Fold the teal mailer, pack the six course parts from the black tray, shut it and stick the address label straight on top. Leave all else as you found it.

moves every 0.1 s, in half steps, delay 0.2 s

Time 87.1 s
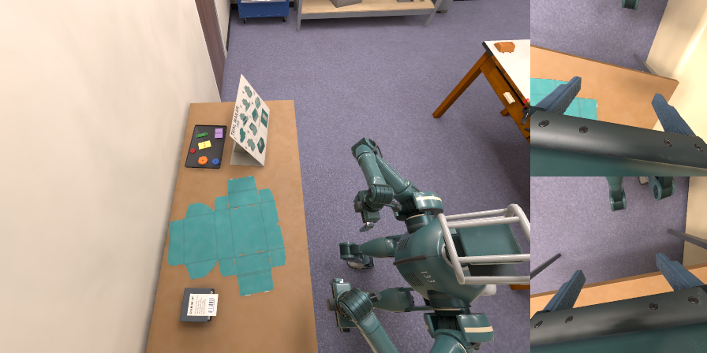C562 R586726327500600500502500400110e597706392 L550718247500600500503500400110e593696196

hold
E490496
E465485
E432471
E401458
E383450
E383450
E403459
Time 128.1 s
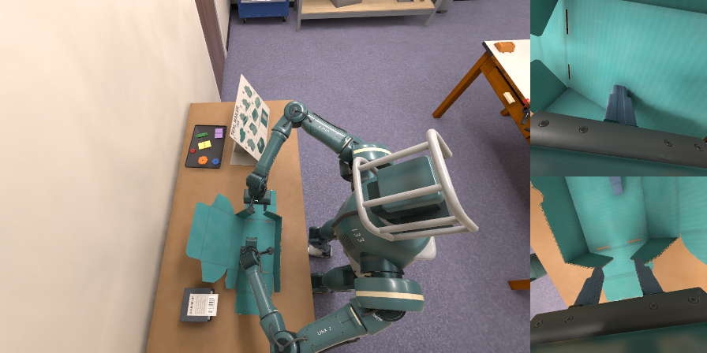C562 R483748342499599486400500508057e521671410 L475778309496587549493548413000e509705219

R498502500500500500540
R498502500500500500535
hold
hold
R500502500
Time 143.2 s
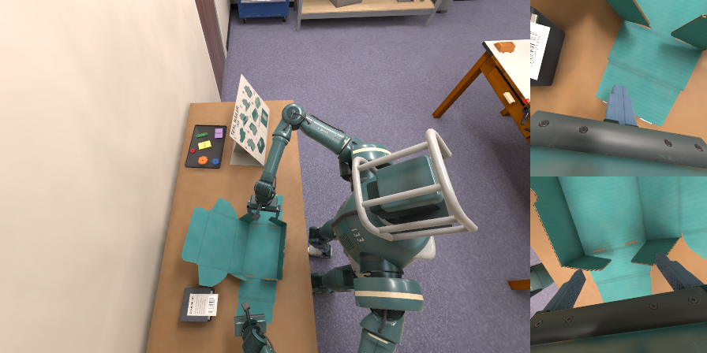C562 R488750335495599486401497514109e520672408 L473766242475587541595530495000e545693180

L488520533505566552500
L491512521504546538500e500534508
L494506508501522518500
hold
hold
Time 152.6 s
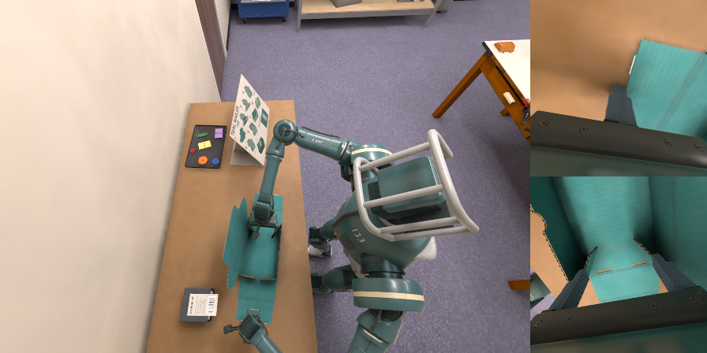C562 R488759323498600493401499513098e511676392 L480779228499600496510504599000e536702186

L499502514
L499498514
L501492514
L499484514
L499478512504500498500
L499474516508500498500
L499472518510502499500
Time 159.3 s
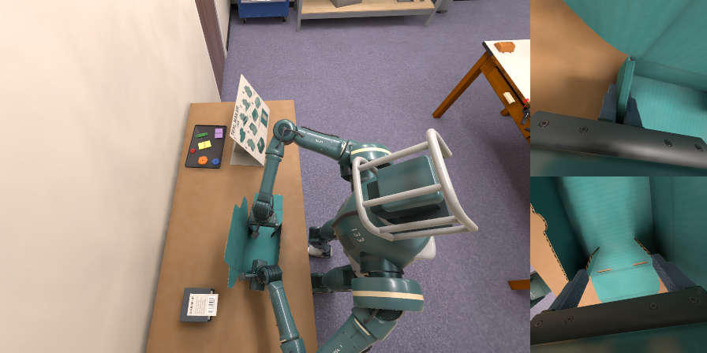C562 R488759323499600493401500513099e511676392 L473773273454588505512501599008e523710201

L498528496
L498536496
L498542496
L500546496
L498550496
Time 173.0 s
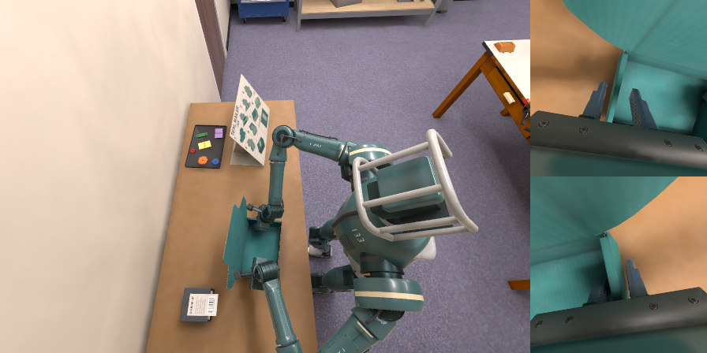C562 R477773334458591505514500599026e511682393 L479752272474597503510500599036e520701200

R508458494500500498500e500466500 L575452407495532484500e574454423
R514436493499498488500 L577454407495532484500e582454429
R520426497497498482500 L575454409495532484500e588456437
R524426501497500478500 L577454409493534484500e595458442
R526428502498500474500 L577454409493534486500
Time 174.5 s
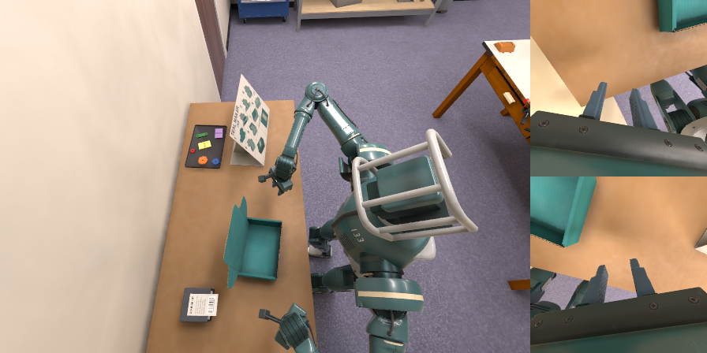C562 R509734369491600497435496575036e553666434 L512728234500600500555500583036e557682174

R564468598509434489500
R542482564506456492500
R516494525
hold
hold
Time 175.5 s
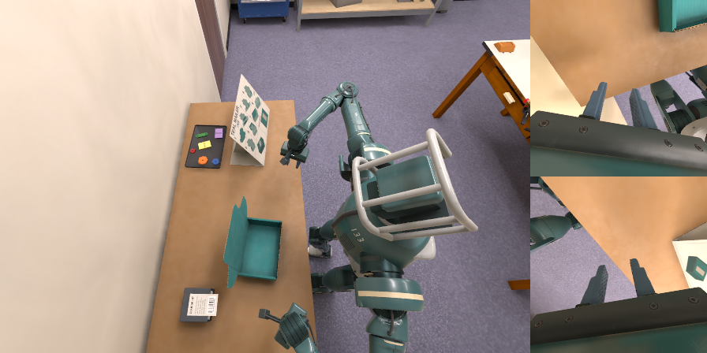C562 R522728388499600500408499540036e576676441 L512728233500600500555500583036e557682174

hold
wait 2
B500499501
B499496506
B497492514
B495488522
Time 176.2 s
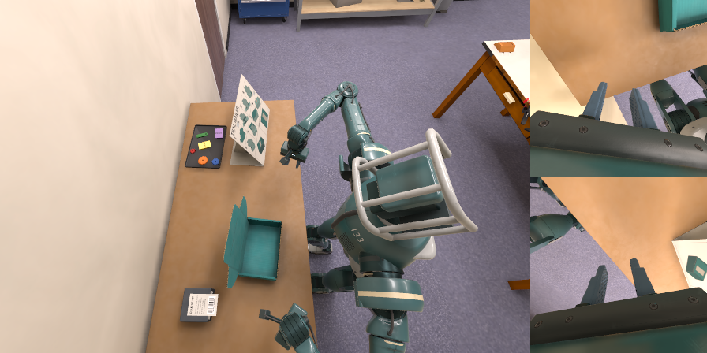C562 R522728388499600500408499540036e575676442 L513728233500600500555500584036e559682175

B494483530
B493479537
B493475543
B492472548
B491469554
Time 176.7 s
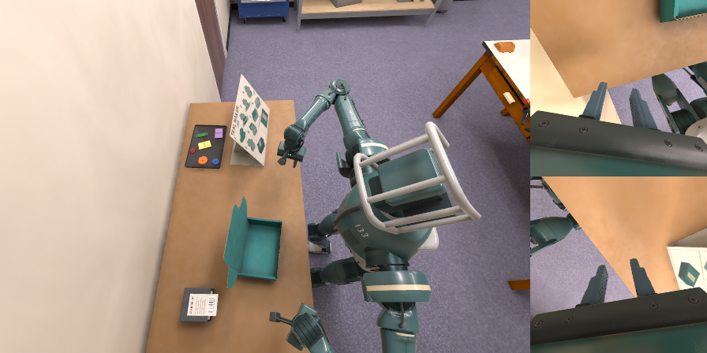C562 R517728389499600500405499530036e564676448 L524728234500600500546500589036e577682181

B489467559
B489464563
B489462565
B489461568
B488460570
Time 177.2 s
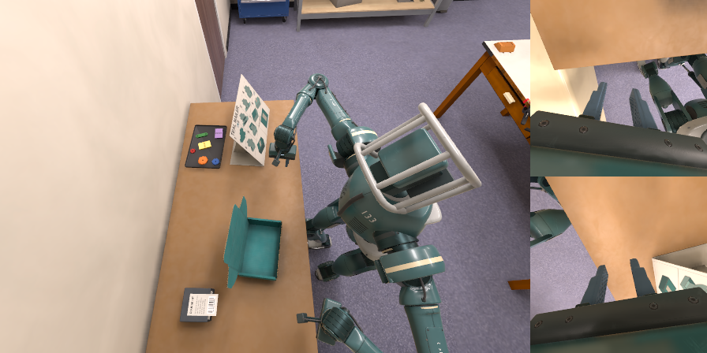C562 R507728389499600500401499510036e539676456 L546728238500600500527500596036e610682198

B488459571
B488459570
B489461569
B489462567
B489463565
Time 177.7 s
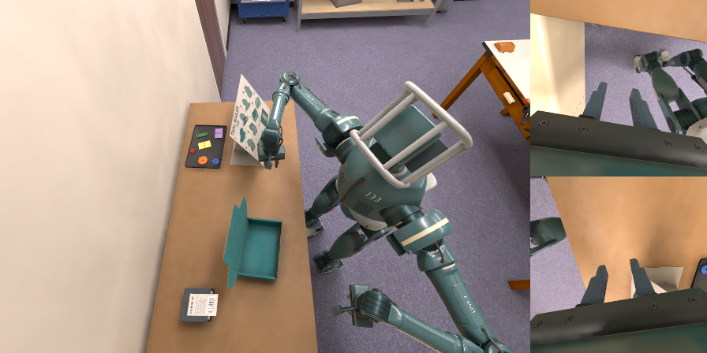C562 R495728386499600499401499484036e509676459 L570728250500600500502500600036e643682228

B489465562
B490467557
B491470552
B492473546
B493477541
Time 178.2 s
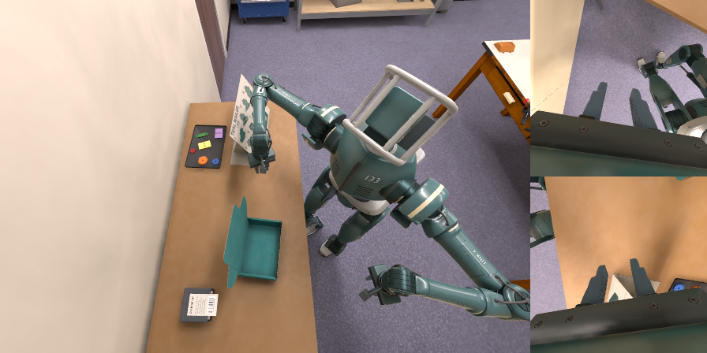C562 R485728380499600499407499463036e483676455 L589728265500600500479500598036e664682258

B494481535
B495485527
B496489519
B497493512
hold
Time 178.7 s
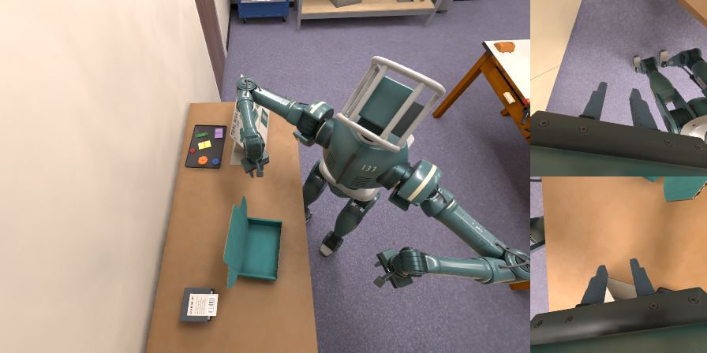C562 R480728376499600499413499451036e470676451 L598728275500600500467500594036e673682276

hold
hold
hold
hold
E498500
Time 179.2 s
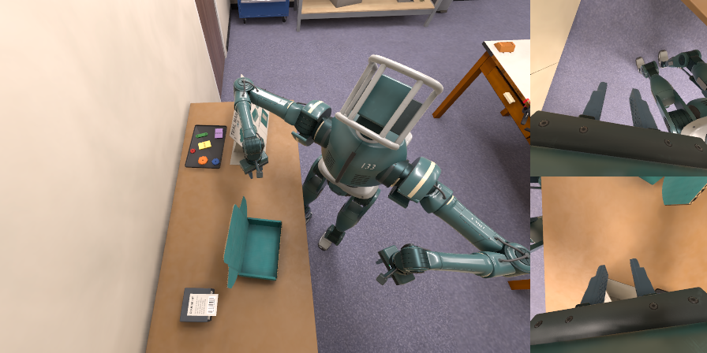C562 R480728375499600499414499450036e469676450 L599728276500600500465500594036e673682278

E481500
E452500
E417500
E387500
E368500
E363500
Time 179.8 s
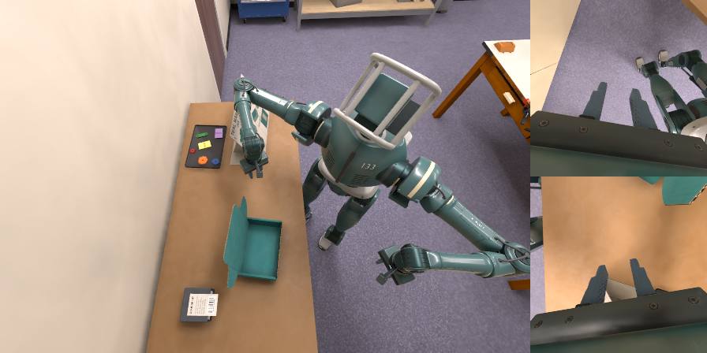C562 R480728376499600499414499450036e469676450 L599728276500600500465500594036e673682278

E376500
E402500
E438500
hold
hold
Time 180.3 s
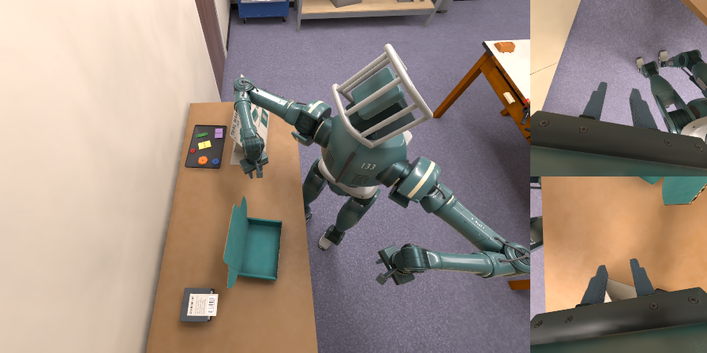C562 R480728376499600499414499450036e469676450 L599728276500600500465500594036e673682278

hold
hold
hold
hold
R453506514500486500540
R403510530500474500540
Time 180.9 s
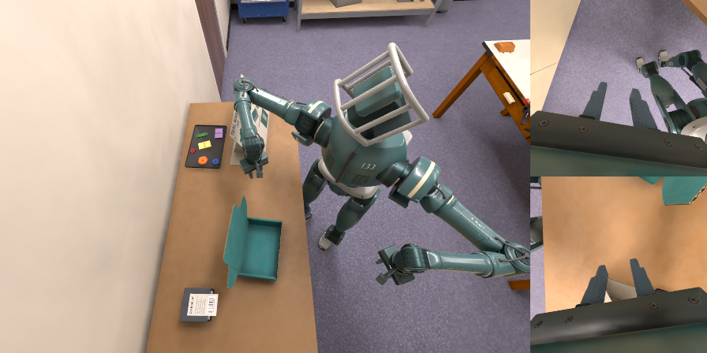C562 R480728376499600499414499450036e469676450 L599728276500600500465500594036e673682278

R380514543500468500540
R384516547502466502540
R390514553502466502540
R397514563502466502540
R403514574500466502537
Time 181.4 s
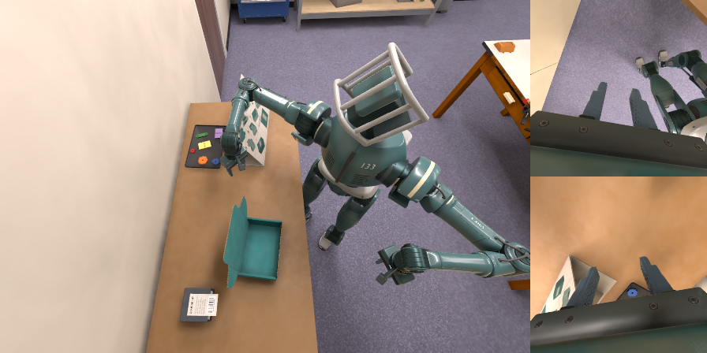C562 R450732388500600499432499426077e474682458 L599728276500600500465500594036e673682278

R412516584500466502500e523522523
R420514592502468502500e523526523
R428514597502468502500e523526521
R439516603502468502500
R449516606502466500500
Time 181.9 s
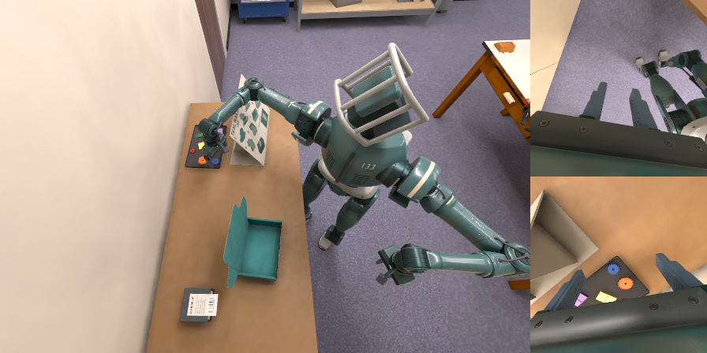C562 R431735408500600499454499411109e480688465 L599728276500600500465500594036e673682278

R459514614502466500500
R467512620502466502500
R478512623502468502500e535524524
R481512617502470502500e529522519
R489508575502480500500
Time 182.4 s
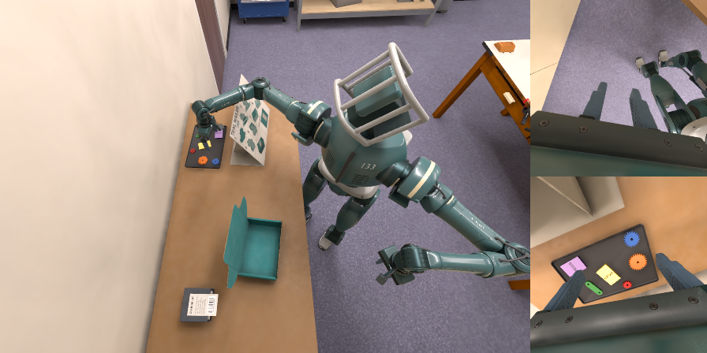C562 R422739438500600499483499402109e488693471 L599728276500600500465500594036e673682278

hold
R500500502
hold
hold
hold
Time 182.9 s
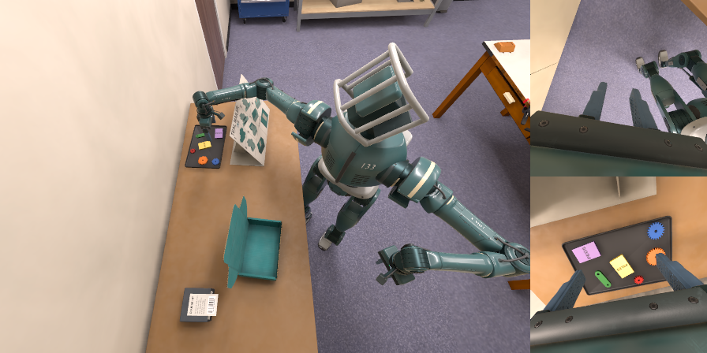C562 R420740448500600500491500400109e490694472 L599728276500600500465500594036e673682278

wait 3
R500494498 L500496500
R500480498e502484500 L500482500e500482500
R500464500e502466500 L500464500e500464500
R500458500e502454502 L500456500e500452500
R500460500e502458502 L500460500e500458500
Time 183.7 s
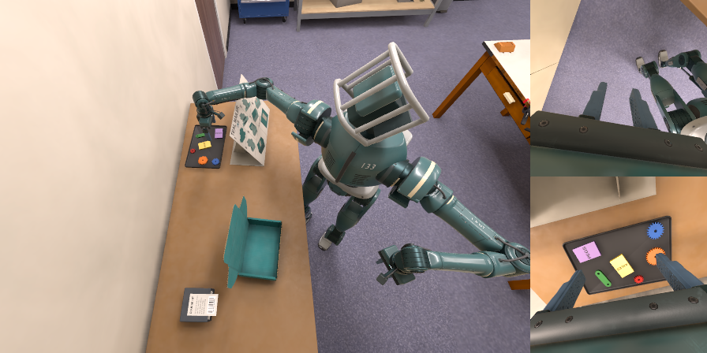C562 R420737447500600500491500400109e490691472 L599725276500600500465500594036e673679278

R500472500e502470500 L500472500e500470500
hold
R500498500 L500498500
hold
hold
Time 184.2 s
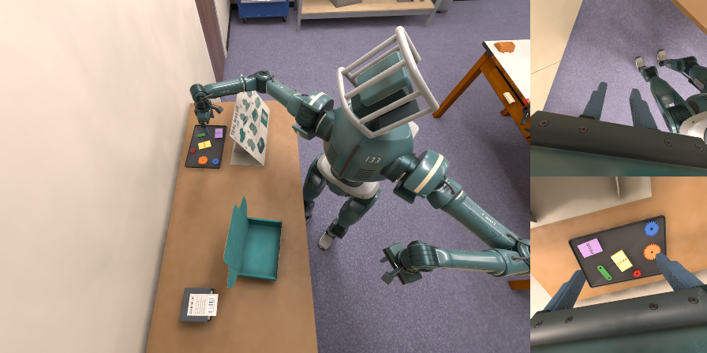C562 R421730448500600500491500400109e490684472 L599718276500600500465500594036e673672278

hold
hold
R500500500e500484504
Re500472506
R502502500e500468506
Re500472504
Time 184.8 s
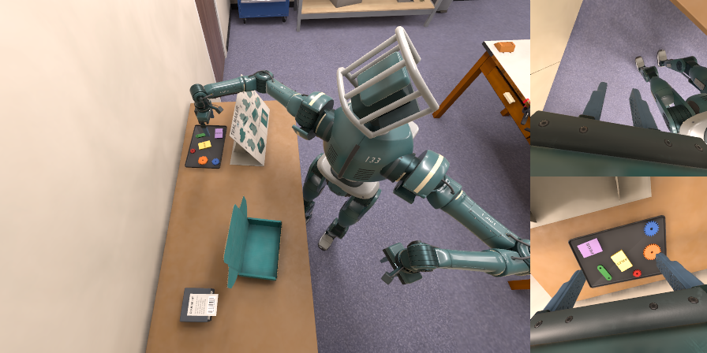C562 R421730448500600500491500400109e491681473 L599718276500600500465500594036e673673278

Re500470504
Re502470504
Re500474502
R500500500e498472502
Re500474502
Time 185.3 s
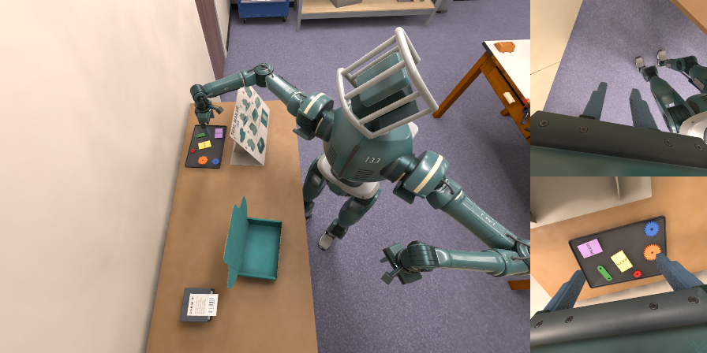C562 R421730448500600500491500400109e491674474 L599718276500600500465500594036e673673278

R502502500e500474498
Re502482500
hold
hold
hold
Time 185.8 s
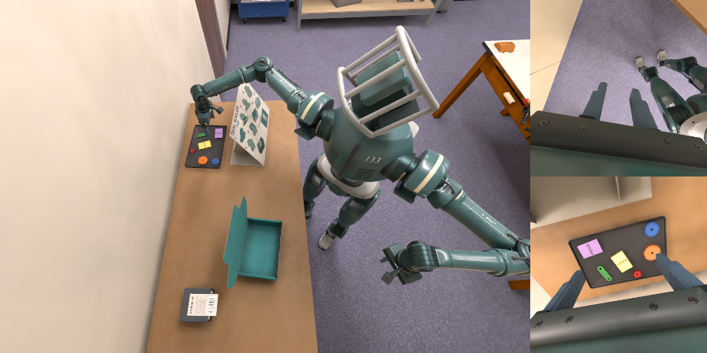C562 R421730447500600500491500400109e490669474 L599718276500600500465500594036e673673278

hold
R490514502496536500493
R480530505494574500500
R476538505494592498500
R478538503494592498493
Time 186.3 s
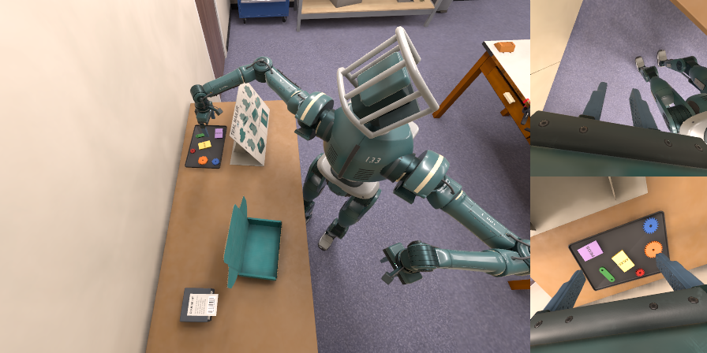C562 R419733448500600498467498406102e489669473 L599718276500600500465500594036e673672278

R478536503494592500500
R478538505494592500493e488506491
R476538505494592500500e488510491
R476536503492592500493
R476536503494594500500
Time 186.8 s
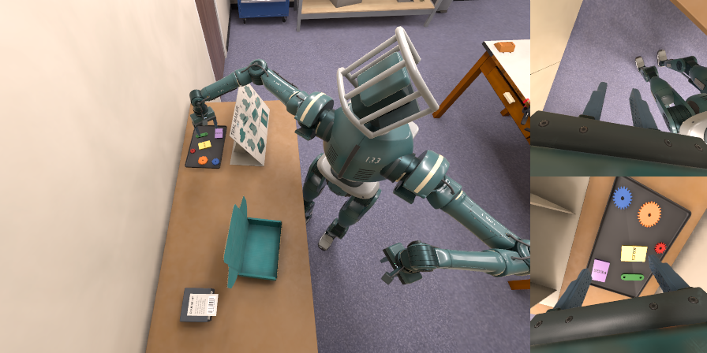C562 R413743449498600494408495461088e485670469 L599718276500600500465500594036e673673278

R478536505494592500493
R478536505494592500500
R478536505494592500493
R478538505494592500500
R478538503494592500494
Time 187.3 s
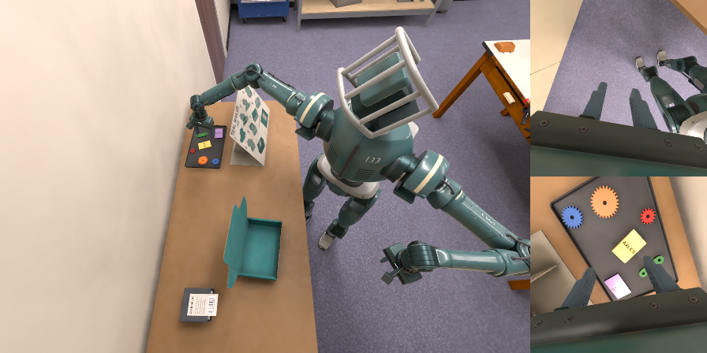C562 R407753450492599492410496544068e480671465 L599718276500600500465500594036e673673278

R478538503494592500500
R478538505494588500500
R484548505496564500500
R490558502498538500500
R496564502500518500500
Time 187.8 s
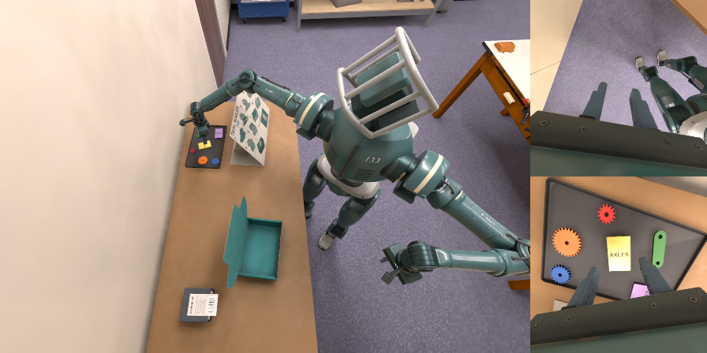C562 R401765451488599495468500595062e474674458 L599718276500600500465500594036e673673278

R500560502
R500544500
R500524500500500502493
R500508500
R502502502500498500493
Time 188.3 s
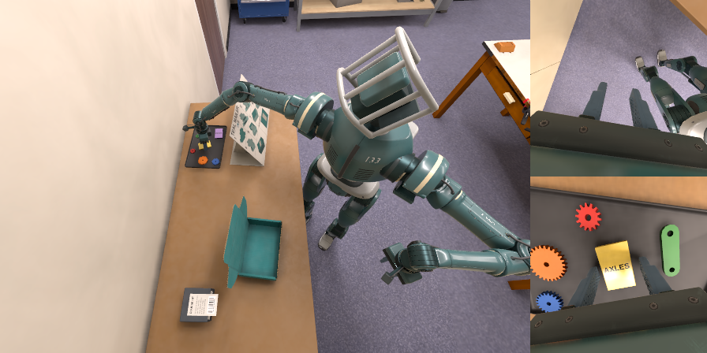C562 R400776451487599496473501596056e469679450 L599718276500600500465500594036e673673278

hold
R500502502502500500493
hold
R500502500500500500493
hold
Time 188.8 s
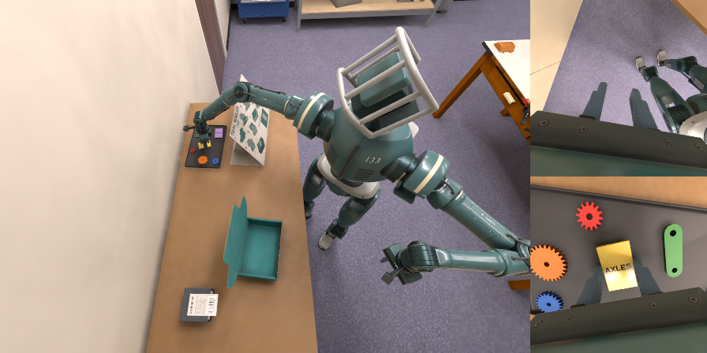C562 R401776451487599496473500596045e470679451 L599718276500600500465500594036e673673278

R498502502500500500493
R498502502502500500504
R500502500
R500500500
R500492500
